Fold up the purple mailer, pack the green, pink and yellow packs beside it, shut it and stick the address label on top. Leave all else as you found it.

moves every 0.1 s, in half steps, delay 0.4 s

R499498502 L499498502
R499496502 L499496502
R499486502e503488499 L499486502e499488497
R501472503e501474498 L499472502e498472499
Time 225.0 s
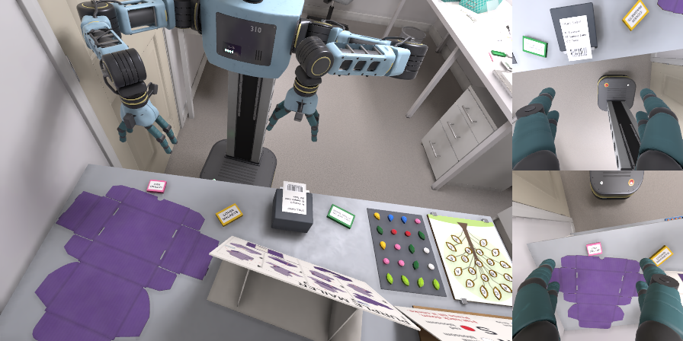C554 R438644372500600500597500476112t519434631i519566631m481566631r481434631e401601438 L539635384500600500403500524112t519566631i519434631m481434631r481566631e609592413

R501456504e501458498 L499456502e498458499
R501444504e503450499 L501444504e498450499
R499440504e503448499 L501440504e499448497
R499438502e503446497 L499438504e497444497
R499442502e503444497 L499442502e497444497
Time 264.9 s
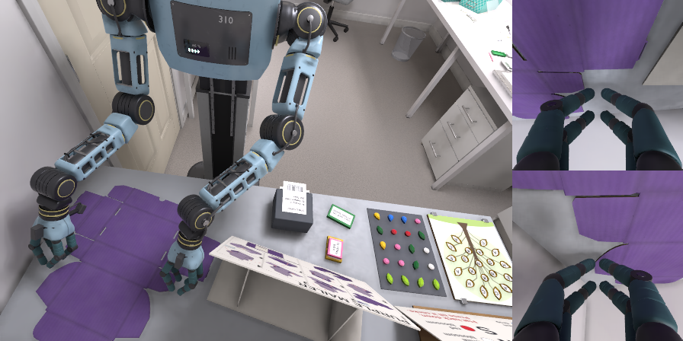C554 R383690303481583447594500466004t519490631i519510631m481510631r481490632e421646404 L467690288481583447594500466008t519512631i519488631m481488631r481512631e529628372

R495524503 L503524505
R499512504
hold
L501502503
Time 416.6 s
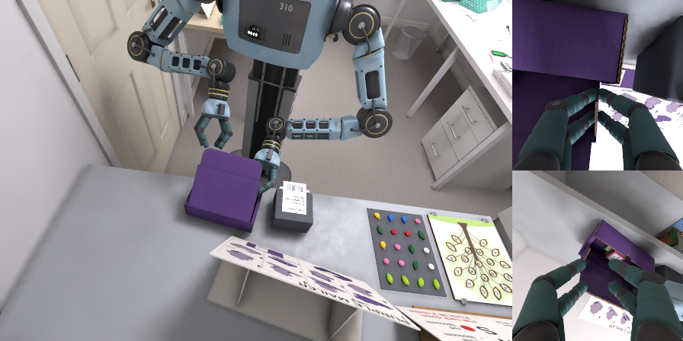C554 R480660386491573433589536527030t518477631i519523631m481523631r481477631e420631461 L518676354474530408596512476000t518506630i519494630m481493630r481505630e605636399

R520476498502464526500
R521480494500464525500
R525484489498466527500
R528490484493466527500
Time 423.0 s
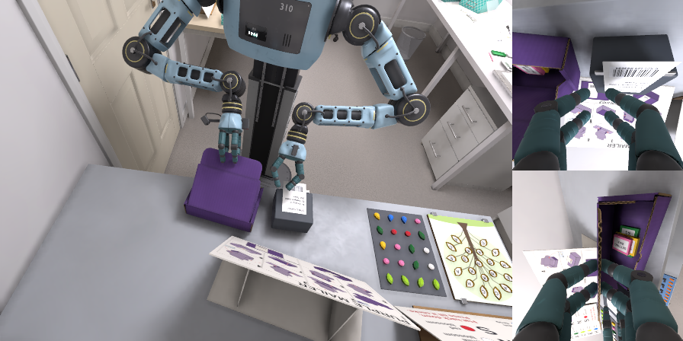C554 R495659370500560420516579559000t518495629i519508629m481508629r481495628e423626441 L538671357479564426597506478020t519518631i519482631m481482631r481518631e623621398

R507552525461500511500 L470490430538504487500
R506544521466500508500 L464498436535504490500t500505500i500495500m500494500r500506500e437496448
R505536516473498506500 L459506443530502491500i500496500
R505524512482498505500 L456510446528500492500t500505500i500495500m500494500r500506500
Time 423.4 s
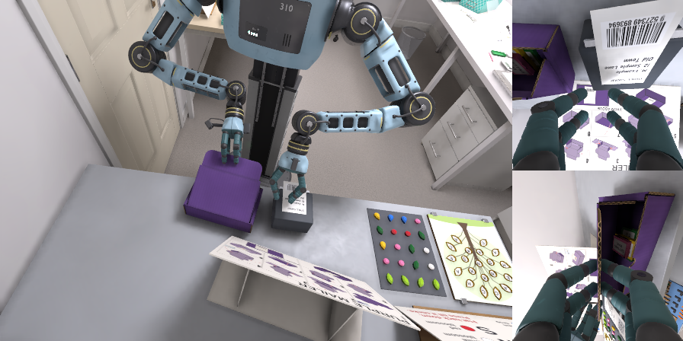C554 R495666374497542409511591541000t518495629i519508629m481508629r481495628e425630446 L536669345484579441597501476028t519522631i519478631m481478631r481522631e621617391

L456512448528500492500i500496500
R501500504 L451512451527500494500t500505500i500495500m500495500r500505500
R498486499503500499500 L446514453525500493500i500496500
R496472492509500497500 L429516467523500495500t500511500i500488500m500489500r500511500
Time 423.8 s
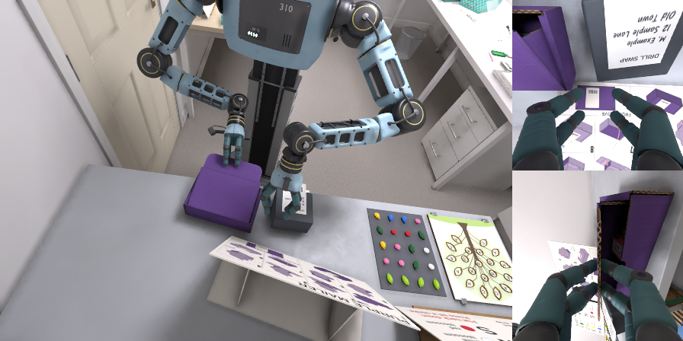C554 R496673376495523403506597523000t518495629i519508629m481508629r481495628e429635449 L530669334489590458596500474038t519527631i519473631m481473631r481527631e610617382

R496458486514500496500 L406520485518500495500t500522500i500478500m500478500r500522500
R493450481516500495500 L391520501514500496500t500523500i500475500m500475500r500525500
R492446479518500495500 L386520510509500497500t500518500
R493446477518500495500 L398518512507500498500
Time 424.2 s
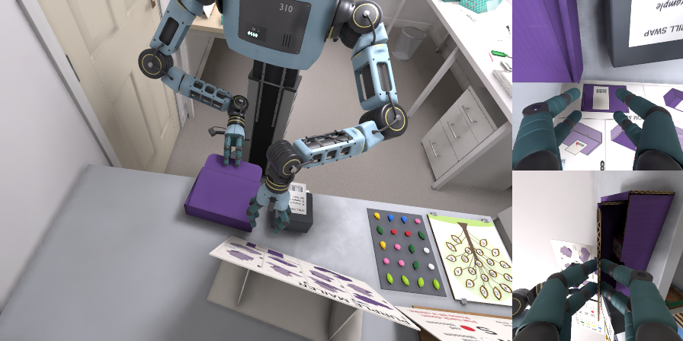C554 R496673377495522403506597522000t518495629i519508629m481508629r481495628e430636449 L522672325493596474597500474048t519532631i519468631m481468631r481532631e595617376

R495450477516500495500 L419516512504500499500
R497458478514500496500 L444510510
R497468482511500497500m500474483r500525482 L473504506500500500500
R498478487 L491500503
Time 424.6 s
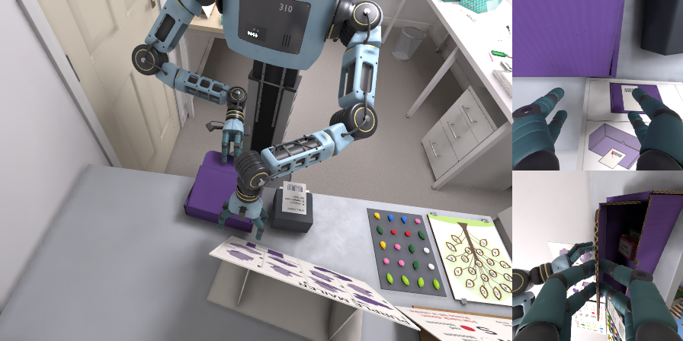C554 R495665373496533406509594532000t518495629i519508629m481507629r481495628e426633448 L504676324496599484596500474095t519556631i519445631m481445632r481556631e574617373

hold
hold
hold
hold
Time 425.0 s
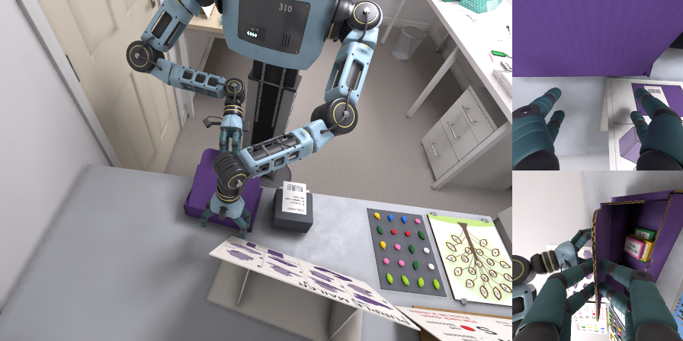C554 R494659370497541409511591540000t518495629i519508629m481507629r481494628e424629445 L494678326496599486596500474100t519558631i519442631m481442632r481558631e561615375

R501500503492500504500 L506520508500498500500
R502502501486500506500 L508538515
R502504501474500509500m500475484r500526482 L509540518
R499506502465500510500 L507530517500498500500
R499508502461498511500e509510505
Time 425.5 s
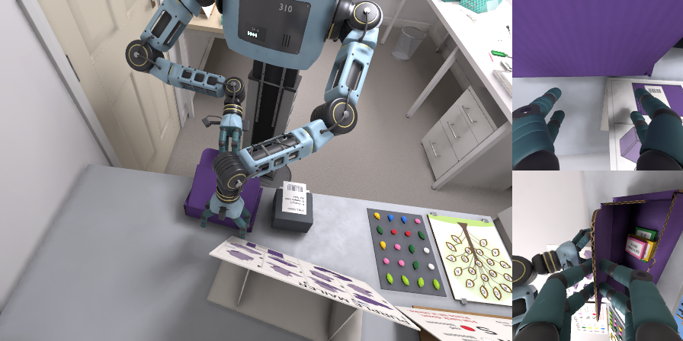C554 R494658369497541409511591541000t518495629i519508629m481507629r481494628e424629444 L494678326496599485596500474100t519558631i519442631m481442632r481558631e561615375

R501508503458498512500
R502508501457498511500m500477486r500528480
R500508500457498511500
R501510498458498512500i500474484m500479487r500530479
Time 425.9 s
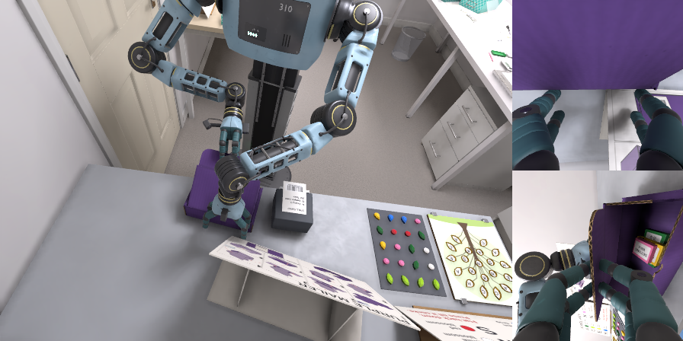C554 R494658369496527404507596527000t518495629i519508629m481506628r481493629e425630445 L495684328496599485597500475100t519558631i519442631m481442632r481558631e562618376

R501514498458498514500
R501514498458498514500 Lt500499500
R501516496458500514500
R501520496458500512500i500475485m500480488r500531478 Li500501501
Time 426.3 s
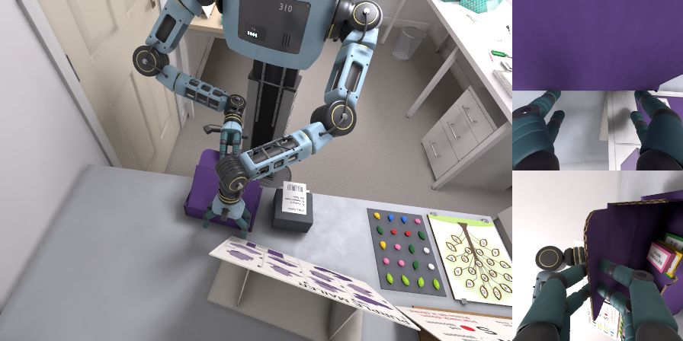C554 R494659369495503400502600502000t518494630i519507628m481505628r481491629e427633446 L495684328496599485597500475101t519558631i519442631m481442632r481558631e562618376

R502526494460500513500
R500528494472500510500
R500530494483500507500
R500526494492500504500
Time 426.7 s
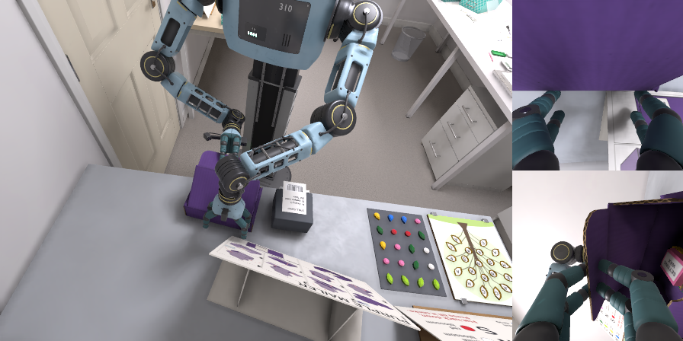C554 R494661369496478403495597478000t518494630i519507628m481504628r481491629e432636445 L495684328496599485597500476100t519558631i519442631m481442632r481558631e562618376

R500520494t500519489i500476486m500480488 Li500501500
R499512496
Rm500478487
R499504496
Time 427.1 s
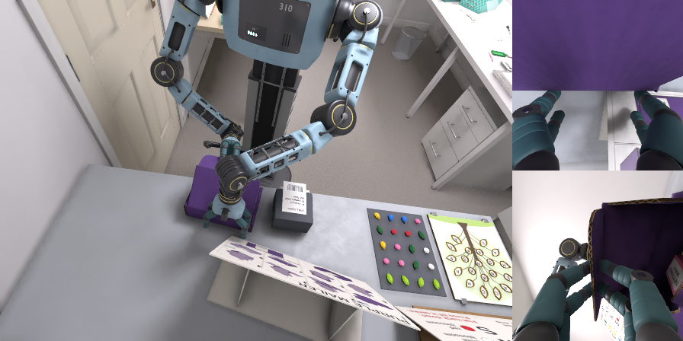C554 R494665369498462408491592462000t518494630i519506628m481505628r481492629e439639444 L495684328496599485597500476100t519558631i519442631m481442632r481558631e562618376

hold
hold
hold
R499502496506502500500t500514493i500482491m500482491r500522486
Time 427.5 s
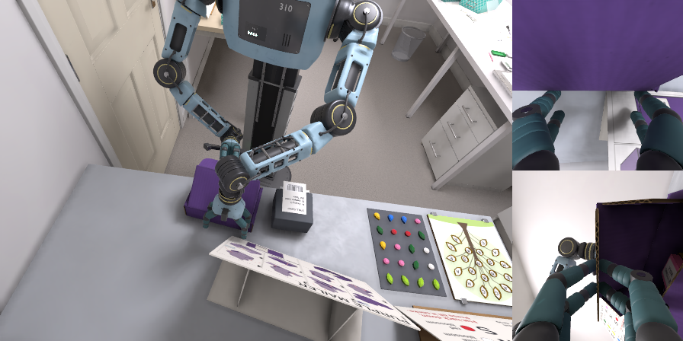C554 R494667369498461408490592461000t518494630i519507629m481507629r481494628e441640444 L495684328496599485597500476100t519558631i519442631m481442632r481558631e562618376

R499504496509502497500t500509495i500488494m500488494r500515491
R500504494514502496500t500503498i500496498m500496498r500505497
R500506494516504495500t500499500i500501500m500501500r500499500 Li500501500
R500506494519504493500t500498500i500503500m500503500r500497500e492494498
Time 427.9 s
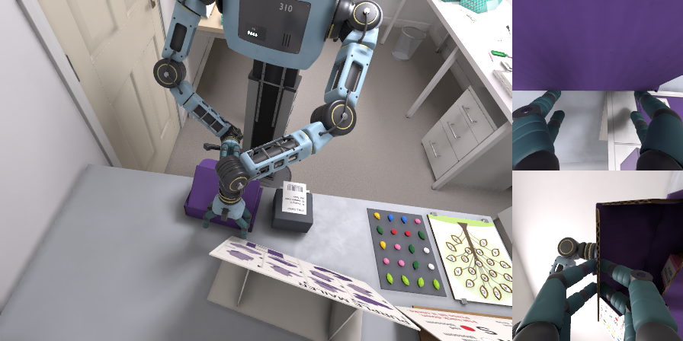C554 R494667369498461408490592461000t518494629i519507629m481507629r481494628e441640444 L495684328496599485597500476100t519558631i519442631m481442632r481558631e562618376

R500506494519506493500t500500499i500502500m500501500r500499500
R500506494521506492500t500499500i500503500m500503500r500498500
R500506494523508493500t500495500i500507500m500506500r500494500 Lt500501500
R500506494530508491500t500492501i500508501m500508501r500490502
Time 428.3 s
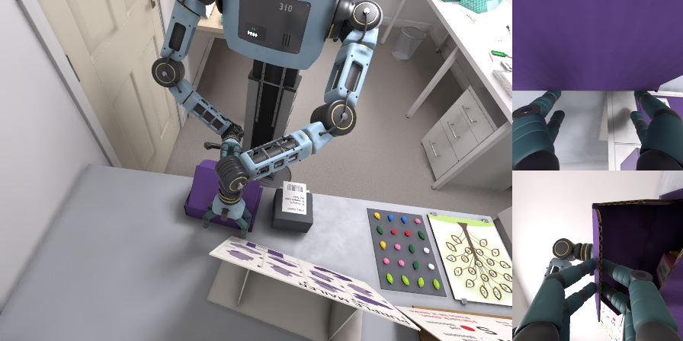C554 R494668368496468405492594468000t518491630i519508629m481508630r481492628e440640444 L495684328496599485597500476100t519558631i519442631m481442632r481558631e562618376

R500506494535510490500t500491500i500508501m500508501r500488502
R500506494539510489500t500491500i500508501m500508501r500486502 Lt500499500
R502506494541512490500t501493500i500506501m500507501r500488502
R501504492541512490500i500505501r500490501
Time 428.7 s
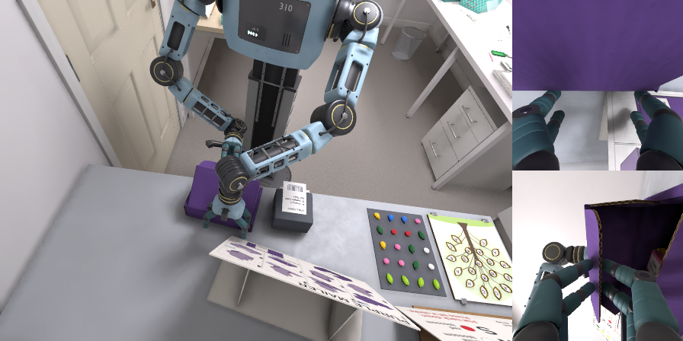C554 R494669368492480402495598480011t518485630i519512629m481512630r481487629e439639445 L495684328496599485597500476100t518558631i519442631m481442632r481558631e562618376

R499502489543512489500i500500501m500499500r500498500
R498502487543510489500t500508499i500492498m500490498r500511498
R498502487545510489500r500514498
R498500487543508491500 Lt501500500
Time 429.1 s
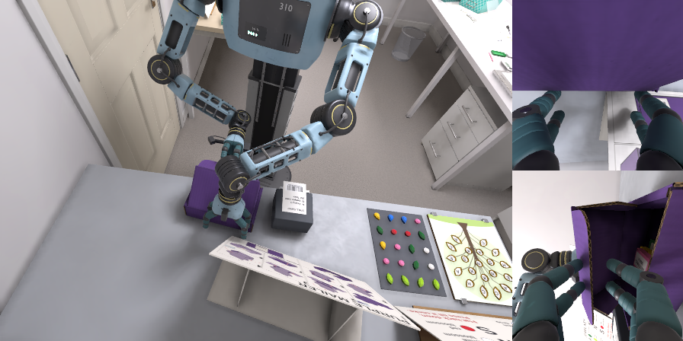C554 R494670367485502401500600502032t519472631i519520630m481521631r481472631e437639447 L495684328496599485597500476100t518558631i519442631m481442632r481558631e562618376

R498500487540506492500t500507499i500497499m500498499e498492480
R497502489533504494500t500508499i500495499m500494498r500509498
R497502489525502493500i500499500m500500499r500505499
R498502493516502495500t500499501i500510502m500510502r500495501
